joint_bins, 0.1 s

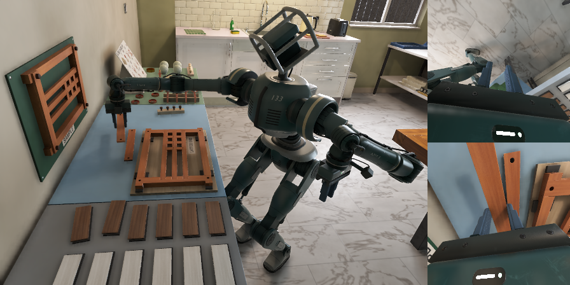R joints 83 49 -67 46 -106 99 108, 564 -493 85, 1 -1 -100, -92 39 -1, 35. L joints -38 74 63 131 95 -116 -64, 260 418 131, 0 0 -100, 100 -5 0, 28. Torso joints 251. Base. Camera 996 711 712, -56 -66 -50, -78 63 5

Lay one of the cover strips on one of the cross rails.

126 128 129 144 131 130 129 56 128 128 128 128 128 128 128 64 128 128 128 128
